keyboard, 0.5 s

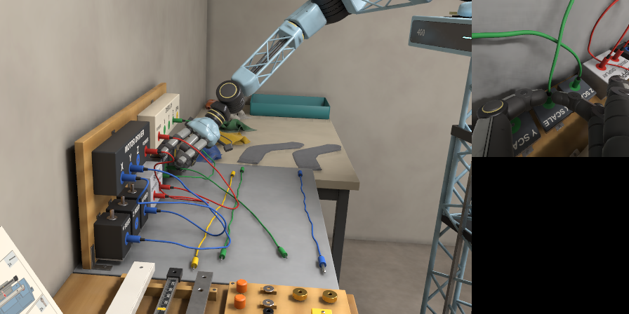R -157 478 1399, -55 70 -46, -6 -58 -81, 6, tips 0 -17 160, 30 107 171, 0 12 162, -30 94 176. Base. Camera 529, 1 30 95, 100 -4 0

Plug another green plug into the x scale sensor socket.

> d1 f8 s6 k3 z14 thumb 0 -4 -2 index 0 15 -13 middle 0 8 -1 ring 0 24 -14
